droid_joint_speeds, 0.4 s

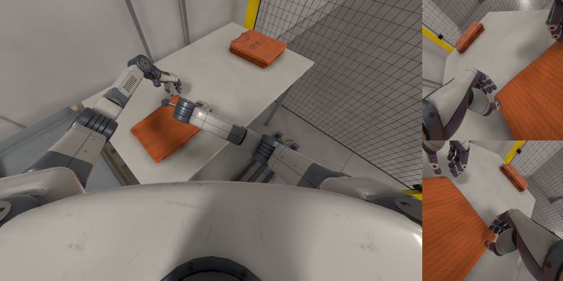R joints 41 -1 -65 86 -3 -102 84, 534 57 894, 4 -2 -100, 91 -41 5, 27, tips 15 26 125, 21 68 125, 4 68 126, -13 68 122, -28 70 109. L joints 55 24 -44 50 76 -62 -49, 702 199 895, 1 -2 -100, -58 81 -2, 27, tips 15 -26 124, 21 -68 125, 4 -67 126, -12 -68 121, -28 -70 109. Torso joints 777. Base. Head 0 63. Camera 113 0 1468, 45 0 -89, 0 -100 0

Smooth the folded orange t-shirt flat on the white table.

[0.12, -0.01, -0.06, -0.20, 0.17, -0.07, 0.34, 0.72, 0.000, 0.000, 0.000, 0.000, 0.000, 0.000, 0.000, 0.000, 0.000, 0.000, 0.000, 0.000, 0.000, 0.000, 0.000, -0.03, -0.03, -0.01, -0.02, -0.04, 0.08, 0.05, 0.72, 0.000, 0.000, 0.000, 0.000, 0.000, 0.000, 0.000, 0.000, 0.000, 0.000, 0.000, 0.000, 0.000, 0.000, 0.000, 0.000, 0.000, 0.000, 0.000, 0.00, 0.00]
